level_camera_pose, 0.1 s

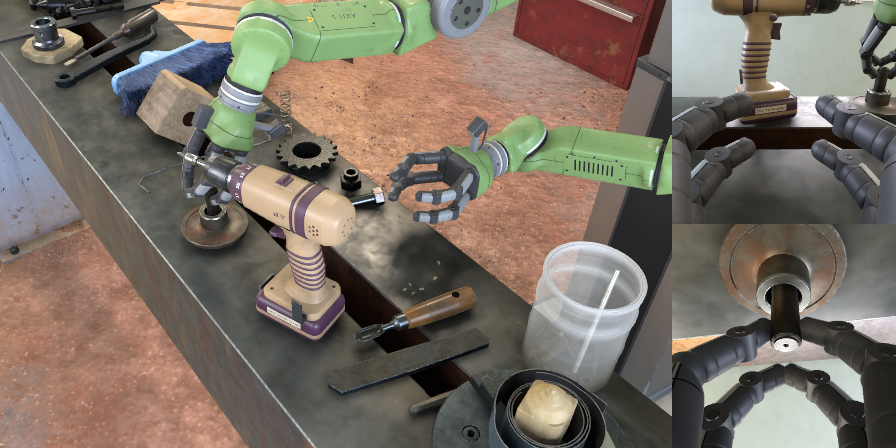R -203 657 824, -42 88 -22, 48 1 -88, 13, tips 18 -13 147, 18 16 146, -18 5 145, -18 -5 145. L 110 660 815, -82 -3 -58, -58 2 82, 41, tips 19 29 147, 18 -29 146, -18 -29 147, -18 29 147. Camera 1627, 0 66 75, 100 0 0
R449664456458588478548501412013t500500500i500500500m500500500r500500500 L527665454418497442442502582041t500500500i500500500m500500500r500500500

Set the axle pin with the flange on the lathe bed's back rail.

R449664456458588478548501412000t500512495i499483493m500484492r500516491 L527665454418497442442502582042m500501500r500499500
